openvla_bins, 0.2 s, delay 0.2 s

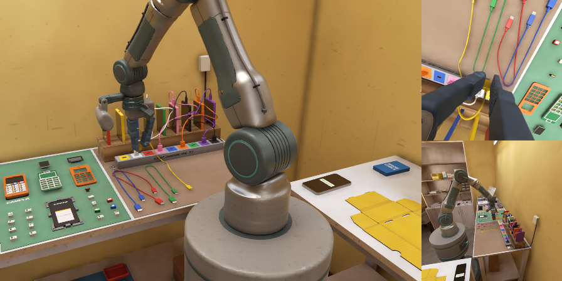R -233 17 1283, 0 89 46, -86 23 -46, 14. Base. Camera 622, 3 -92 -39

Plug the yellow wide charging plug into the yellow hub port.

114 128 140 140 125 140 1 128 128 128
